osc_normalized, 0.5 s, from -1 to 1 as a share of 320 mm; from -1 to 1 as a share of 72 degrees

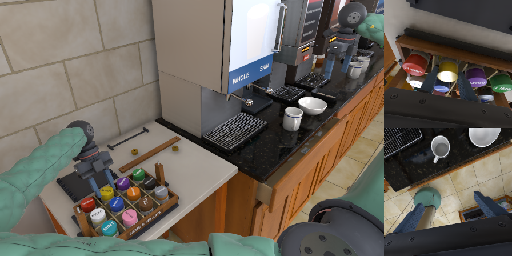R 508 -539 329, 0 0 -100, 0 -100 0, 110. L 721 371 60, -43 -8 -90, 18 -98 0, 42. Base. Camera 6 503 717, 70 -48 -53, -58 -82 -2

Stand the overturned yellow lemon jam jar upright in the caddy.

[-0.001, 0.000, 0.000, 0.000, 0.000, 0.000, -1.00, 0.000, 0.001, 0.002, 0.000, 0.000, 0.000, -0.02, 0.000, 0.000, 0.000]
